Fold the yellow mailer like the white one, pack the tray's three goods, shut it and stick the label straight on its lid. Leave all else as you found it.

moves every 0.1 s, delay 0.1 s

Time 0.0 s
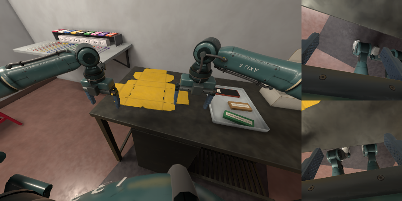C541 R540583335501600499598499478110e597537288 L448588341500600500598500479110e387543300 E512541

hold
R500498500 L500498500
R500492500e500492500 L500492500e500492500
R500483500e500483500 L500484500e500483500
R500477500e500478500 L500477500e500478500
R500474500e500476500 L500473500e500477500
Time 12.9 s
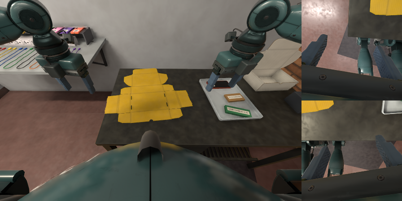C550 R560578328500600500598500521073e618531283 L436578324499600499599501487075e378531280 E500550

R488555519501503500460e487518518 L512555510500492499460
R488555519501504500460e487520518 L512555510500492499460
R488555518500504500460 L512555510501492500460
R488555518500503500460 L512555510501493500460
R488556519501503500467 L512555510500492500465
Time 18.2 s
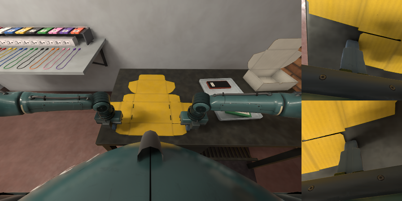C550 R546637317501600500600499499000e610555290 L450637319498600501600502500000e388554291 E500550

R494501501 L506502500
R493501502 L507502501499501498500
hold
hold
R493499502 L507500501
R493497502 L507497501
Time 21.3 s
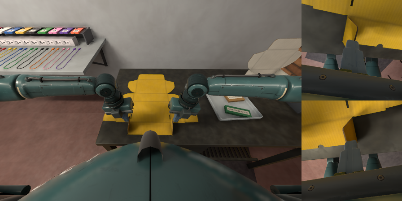C550 R529615318488599500599512499000e606546295 L468615319511599500599489499000e392545296 E500550

R524510536499500494500 L477510537500500506500
R518517545 L484517545
R514519548e488506509 L487519548
R513519548e485506511 L488520549500500500500
R513519548e483509511 L488520549
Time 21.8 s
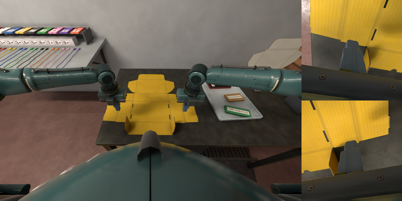C550 R542620337500600499600500499000e603546298 L455619338500600500600500499000e395546298 E500550

R513520548e479512512 L488520549
R512520548e475513513 L489520548
R511521545e471514514 L490521545
R509522539e469514514 L492521540
R504520524 L496520525
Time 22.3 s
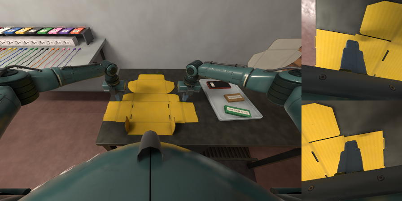C550 R549631362500600499600500499000e591553305 L449631364500600499600500499000e409553306 E500550

R500516511 L500516510
R499508503 L502508503
L501503501
R499502500
hold
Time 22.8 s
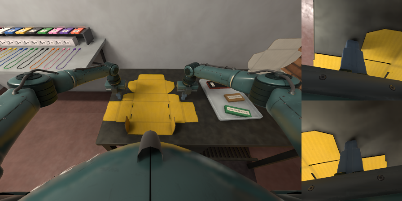C550 R551637369500600500600500499000e584556307 L448636371500600500600500499000e416557308 E500550

hold
R493502501 L505503501
R487502502 L509502502
R483502503 L512502503
R484501503 L512502502
R489501502 L508502501
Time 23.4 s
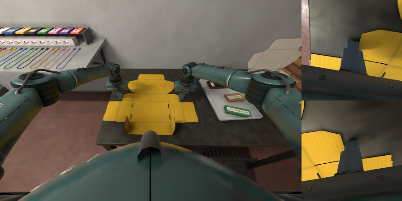C550 R547637370501600500600499498000e581557308 L450636372499600500600501499000e419557309 E500550

R490501501 L508501501
R490499501 L508500501
R490497501500499503500 L508498501
R490494500500499505500 L509494501500501496500
R490491499500499507500 L510491500500501493500
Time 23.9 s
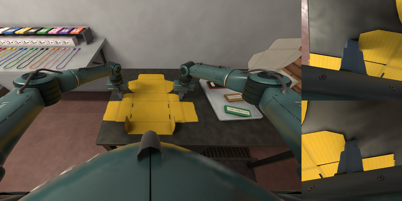C550 R546636370502600500600498498000e579557308 L450636372498600500600502499000e419557309 E500550

R489489500500499511500 L512489499500500489500
R488488500500499515500 L513489499500500485500
R486488499500499517500 L515488499500501483500e486499495
R483488499500499517500 L518488499500501482500
R479489499500499516500 L523489499500501483500
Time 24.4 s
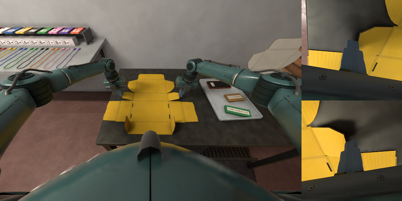C550 R545631371484599500599516498000e586556306 L451630372516599500599484499000e413556307 E500550

R474492499500499514500 L527492499500501486500
R471497499500499511500 L530496499499501490500
R475495501500500507500e493499503 L526494500500500493500
R471496500 L529497499
R468501501 L531502499
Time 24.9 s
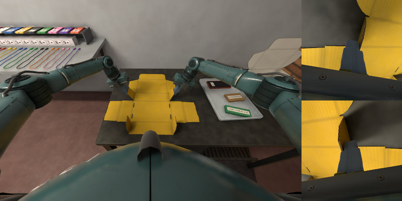C550 R533626370463593500593537499000e586558306 L463625372536593500593464499000e412558306 E500550

R470509501 L530509499
R474514500 L527515499
R480519500 L521520500
R485520500 L515521500
R492514500 L508513500
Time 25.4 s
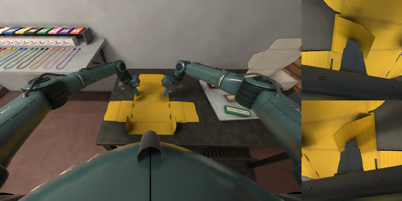C550 R518631371463593500593537499000e575561308 L478631372537593500593463499000e423562308 E500550

R498502500 L502502500
R503489500500500498500 L497489500500500502500e494490502
R509475500500500494500 L491475500500500506500e489479504
R515468500501500491500 L485467501500500509500e490475504
R517469499500500489500 L483468500500500511500e492477503
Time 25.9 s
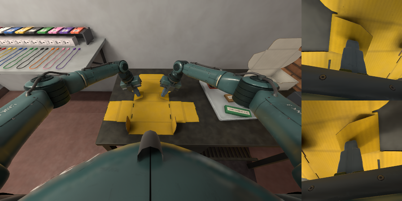C550 R518629370467594500594533499000e575559309 L478629372533594500594467499000e423558309 E500550

R520471500499500488500 L481471500500500512500e494477503
R518473500499500488500 L481474500500500512500e497479503
R512484500500500492500 L488484501500500508500e500486502
R504495500 L496495500
L500500500
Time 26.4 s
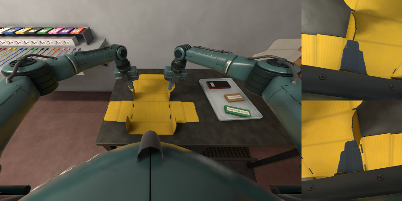C550 R526615371486599500599514499000e578548311 L470614372514599500599486499000e420548311 E500550

hold
hold
hold
hold
R499501500 L501501500
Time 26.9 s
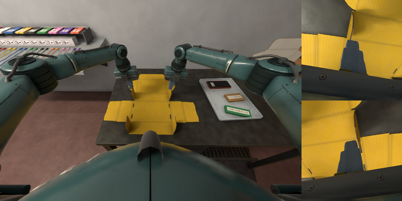C550 R527615370486599500599514499000e578548311 L470614372514599500599486499000e420547311 E500550

hold
R500501500
hold
hold
R511495475501483499500 L509498488501519501540
R520491450501466499500e546489484 L518497476503537503540
